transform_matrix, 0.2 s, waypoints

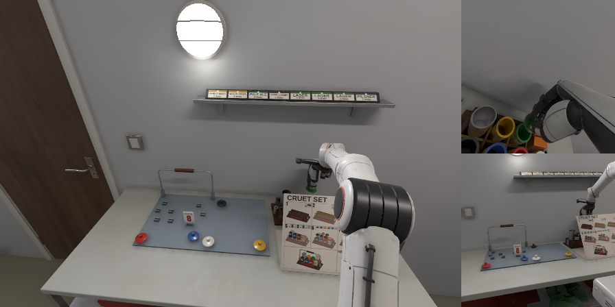R 839 -176 168, 3 -3 -100, 98 -22 3, 3, tips 21 54 177, 33 78 178, 9 80 178, -15 61 79, -31 60 72. Base. Camera 33 163 785, 87 7 -49, 8 -100 0
matrix: 0.216 0.976 0.025 0.839 0.976 -0.215 -0.031 -0.176 -0.025 0.032 -0.999 0.168; gripper: 0.003; thumb: 0.021 0.054 0.177; index: 0.033 0.078 0.178; middle: 0.009 0.080 0.178; ring: -0.015 0.061 0.079; little: -0.031 0.060 0.072
base: 0.000 0.000 0.000

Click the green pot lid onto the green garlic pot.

matrix: 0.217 0.976 0.023 0.829 0.976 -0.217 -0.034 -0.178 -0.028 0.030 -0.999 0.154; gripper: 0.000; thumb: 0.021 0.063 0.174; index: 0.032 0.074 0.176; middle: 0.009 0.074 0.175; little: -0.030 0.059 0.072
